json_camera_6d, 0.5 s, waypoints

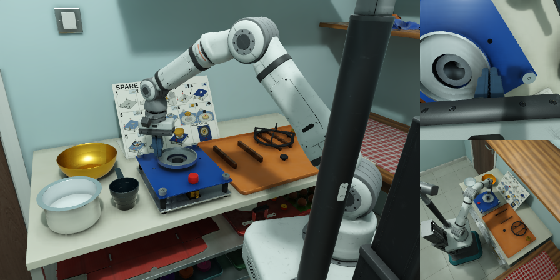R -176 42 1045, -2 91 41, -99 -6 9, 1. Base. Camera 585, 3 -91 -42
{"arm": {"position": [-0.176, 0.042, 1.045], "rotation": [-0.103, 0.411, -0.906, -0.995, -0.057, 0.087], "gripper": 0.001}, "base": [0.000, 0.000, 0.000]}

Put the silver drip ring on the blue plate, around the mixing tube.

{"arm": {"position": [-0.176, 0.057, 1.055], "rotation": [-0.103, 0.407, -0.908, -0.995, -0.041, 0.094], "gripper": 0.000}, "base": [0.000, 0.000, 0.000]}
